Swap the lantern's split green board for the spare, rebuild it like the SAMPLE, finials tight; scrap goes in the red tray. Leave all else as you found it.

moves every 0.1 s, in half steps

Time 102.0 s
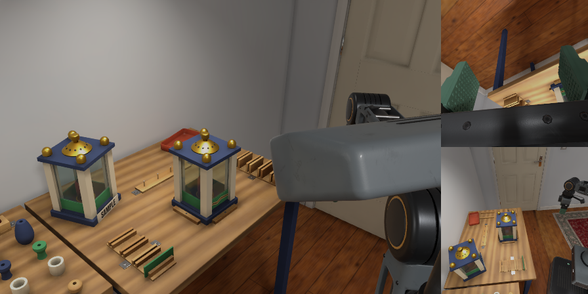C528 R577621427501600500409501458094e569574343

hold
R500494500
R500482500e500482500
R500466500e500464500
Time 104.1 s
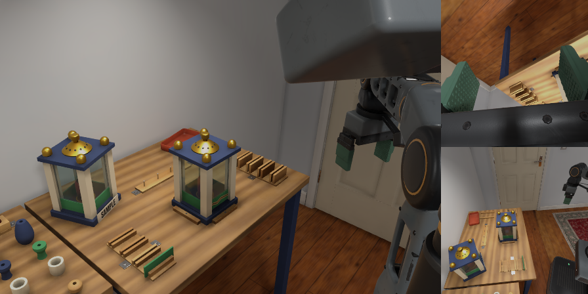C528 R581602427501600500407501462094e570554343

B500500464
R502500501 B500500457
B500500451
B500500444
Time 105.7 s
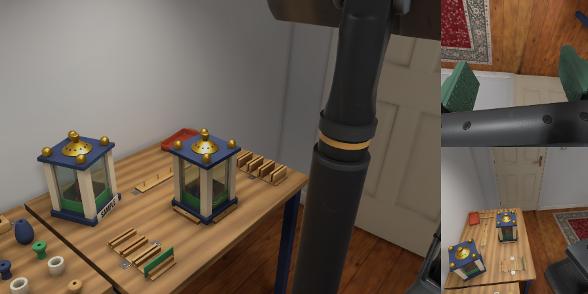C528 R654602389500600499410501543094e584554342

B500500418
B500500422
B500500425
B500500429
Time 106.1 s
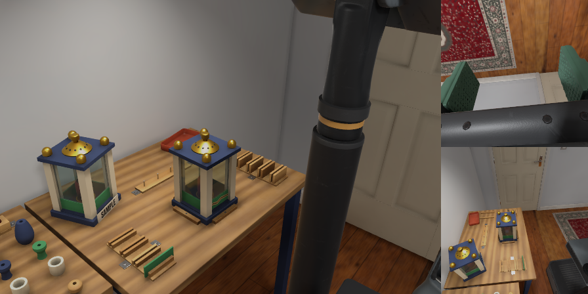C528 R667602369500600499422501563094e587554339

B500500433
B500500439
B500500445
B500500451
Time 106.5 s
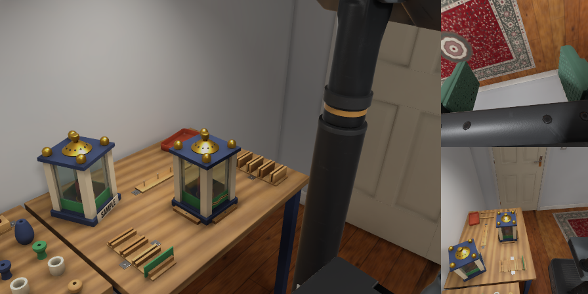C528 R673602353500600499434501575094e590554337

B500500458
B500500465
R501500503 B500500472
B500500480
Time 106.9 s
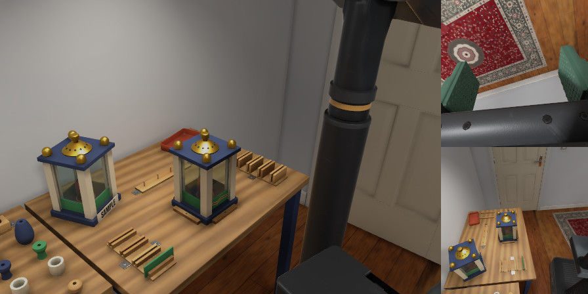C528 R675602343500600499442501582094e591554335

B500500487
hold
B502500503
B505500510
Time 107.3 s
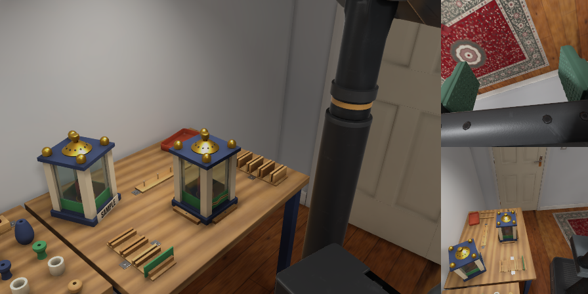C528 R676602342500600499443501582094e591554335

B509500517
B513500524
R499500502 B518501531
B521501537
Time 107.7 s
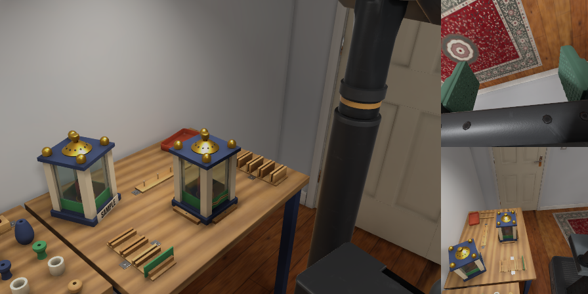C528 R679602354500600499437501577094e595554339

R501500503 B525501541
B528501546
B531502553
B534502559
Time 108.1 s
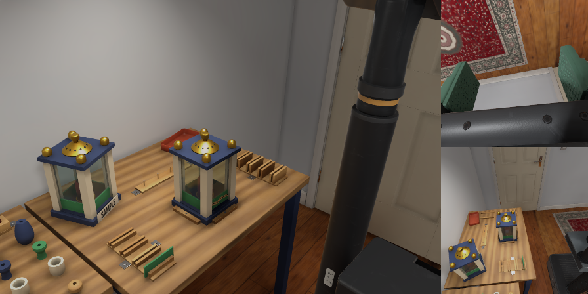C528 R683602377500600499426501567094e602554349

B537502563
R501500503 B540502566
B542503572
B544503575
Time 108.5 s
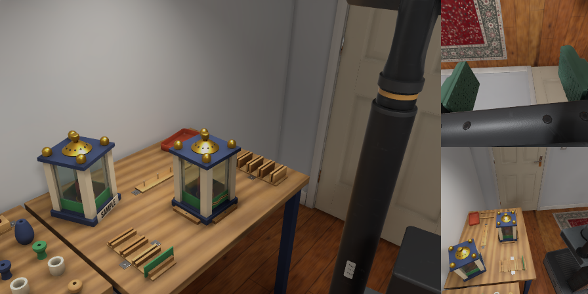C528 R684602409500600499414501551094e610554365

B546503578
B548504580
B549504584
B550504583
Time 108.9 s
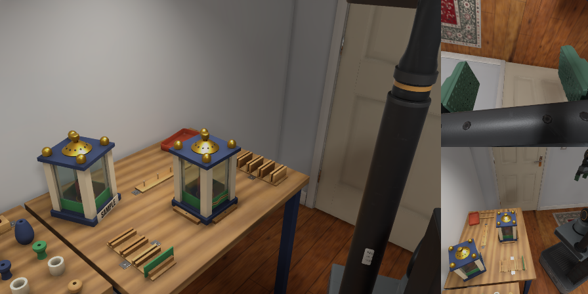C528 R676602447500600499404501529094e615554385

B550504583
B551504586
B550505586
B550505585
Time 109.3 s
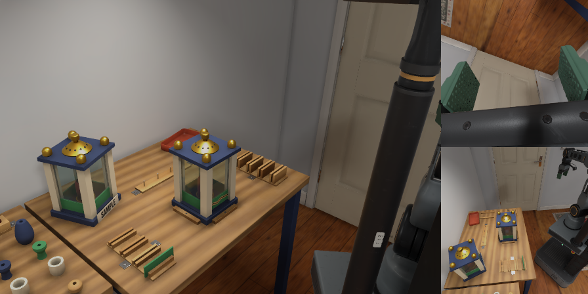C528 R658602483501600499400501503094e614554408

B550504582
B549504580
B548504580
B546504578
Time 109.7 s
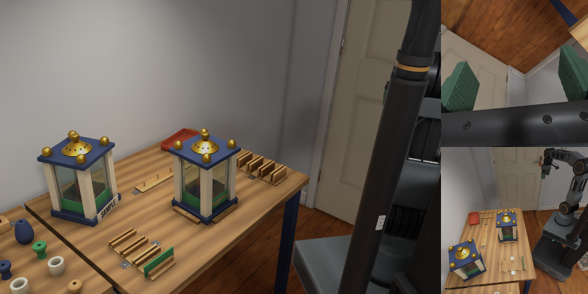C528 R633601512501600500402501479094e609554429

B544504574
B542504571
B540503566
B537503560
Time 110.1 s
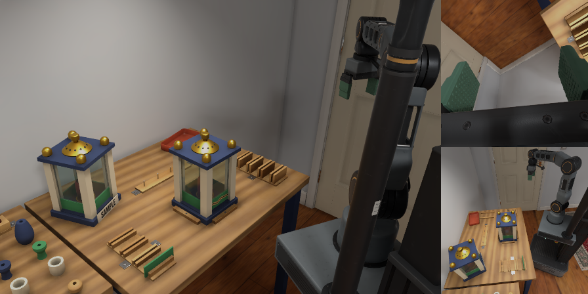C528 R606602532501600500409501459094e600554446

B534503557
B531503552
B528502545
B525502538
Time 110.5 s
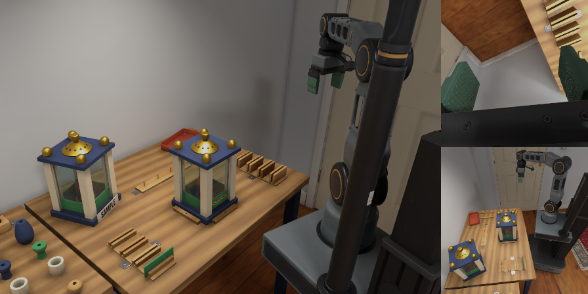C528 R584602542501600500417501445094e590554457

B521502533
R503500499 B517501527
B514501520
B510501515
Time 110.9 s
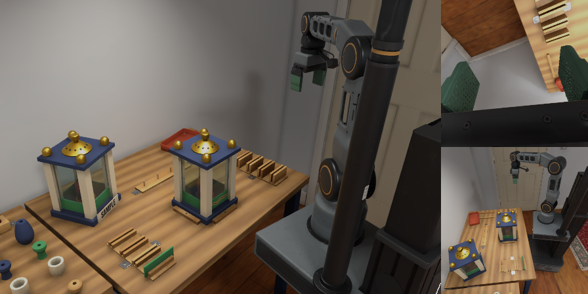C528 R572602547501600500421501438094e584554463

B506501510
hold
hold
hold
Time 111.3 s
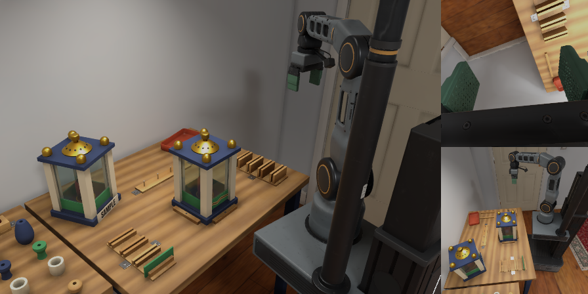C528 R570602547501600500422501438094e583554464

hold
R495500497 B500500500
R473500475
R445500452500498500500
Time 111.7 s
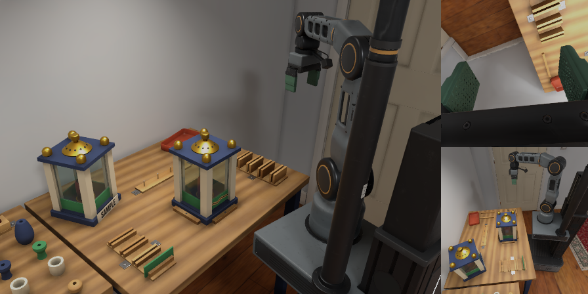C528 R566602544501600500422501438094e583554462

R423498431500496500500
R409496420
R403494414499496502500
R402494413499496502500
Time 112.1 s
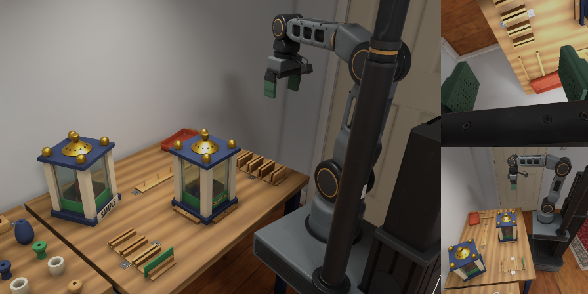C528 R547601527501600501424501435094e587555454

R403494414499496502500
R402494413497496501500
R402496413497496501500
R402500413499496502500
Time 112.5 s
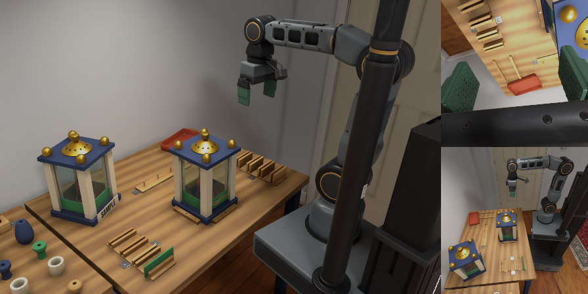C528 R526600509501600501425501433094e591555454

R402504413498496503500
R402510415498496503500
R406518418497496501500
R412522422
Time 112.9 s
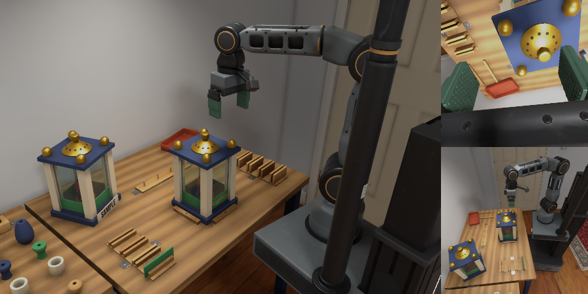C528 R506602491501600500427501431094e586554459

R429522437499498502500
R449518457
R474510478499498502500
hold
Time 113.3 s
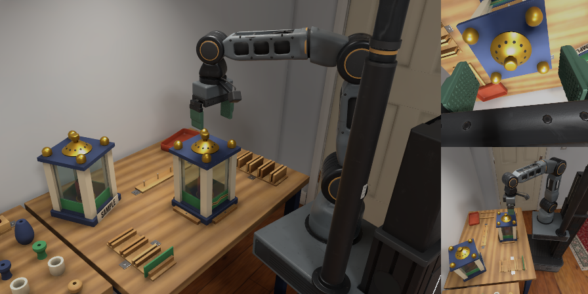C528 R497605484500600501428501430094e579554461

R498500499
hold
R498504503500500500460
R492520519500500500460
R484536535500500500460
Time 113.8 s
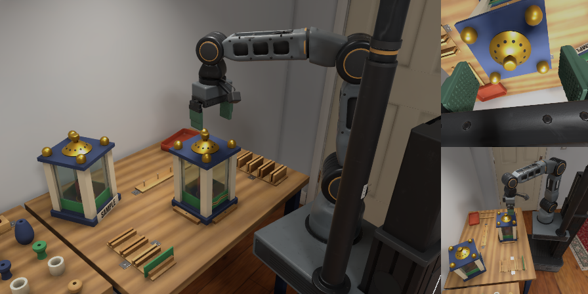C528 R496607485500600500428500430093e578555462

R479546544500500500460
R482548543500500500460
R485548533500500500468
R490544522
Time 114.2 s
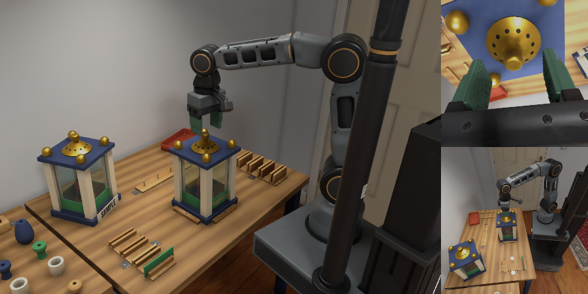C528 R492617494500600500428500430057e571555465

R495540511
R500532504
R500520500
hold
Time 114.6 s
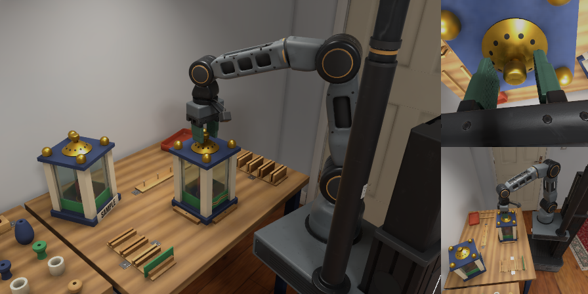C528 R492624495500600500428500430043e569556466

R500500500
R500498500500500500460
R500498500500500500460
R500500500500500500460
hold
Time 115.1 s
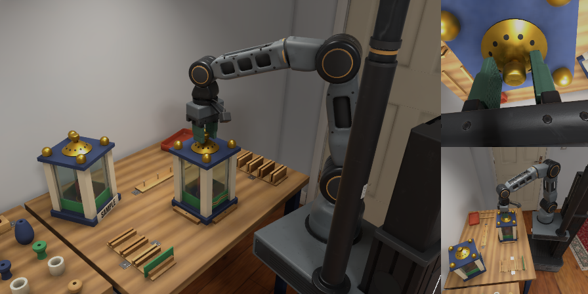C528 R492624495500600500428500430031e569556466

R500500500500500500465
hold
hold
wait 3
R502474504
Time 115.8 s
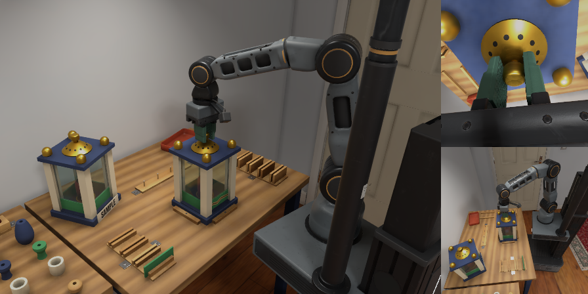C528 R492624495500600500428500430023e569556466

R506448509
R521430526500496500500
R536428547500492500500
R556442572500492500500
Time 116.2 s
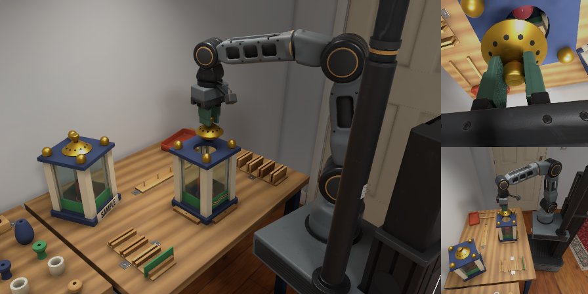C528 R496611500500600500430500428023e573555465

R568470587500492500500
R565522583500492500500
R556570572503492499500
R542602553503492499500
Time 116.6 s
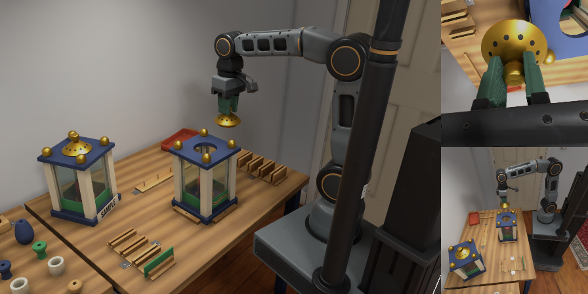C528 R509614517499600500435499424023e576555466

R530618538501492498500
R521626526501492498500
R514628519500492500500
R511628512502492501500
